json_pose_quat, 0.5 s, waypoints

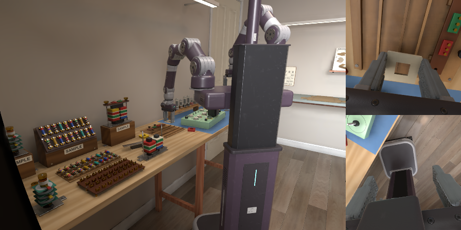R 336 -102 303, 0 0 -100, 0 -100 0, 94. L 451 309 64, 1 0 -100, 71 70 1, 53. Base. Camera -1015 508 498, 95 -15 -26, -15 -99 0
{"right": {"position": [0.336, -0.102, 0.303], "rotation": [0.000, 1.000, 0.000, -0.001], "gripper": 0.094}, "left": {"position": [0.451, 0.309, 0.064], "rotation": [0.002, 0.388, 0.922, 0.003], "gripper": 0.053}, "base": [0.000, 0.000, 0.000]}

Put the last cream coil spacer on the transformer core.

{"right": {"position": [0.335, -0.102, 0.303], "rotation": [0.001, 1.000, 0.000, -0.001]}, "left": {"position": [0.276, 0.377, 0.125], "rotation": [0.000, 0.388, 0.922, 0.001], "gripper": 0.043}}
